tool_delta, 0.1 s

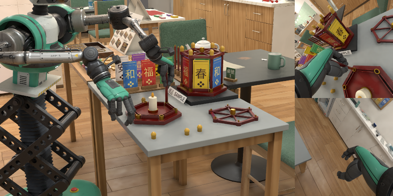R -100 484 1242, 1 100 -1, 77 -2 -64, 50, tips 15 14 124, 24 79 125, 6 80 125, -10 40 66, -22 39 59. L 67 514 1730, -2 100 1, -63 0 -78, 2, tips 15 -38 124, 24 -54 124, 6 -58 124, -10 -43 56, -22 -41 51. Base. Camera 1398, -1 32 95, 100 3 0

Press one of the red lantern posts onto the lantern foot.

R500501500500500500501t500499500i500500500m500501500r500500500l500500500 L500500493500500500498t500493498i499501499m500505498r500500501l500500501 B500500500
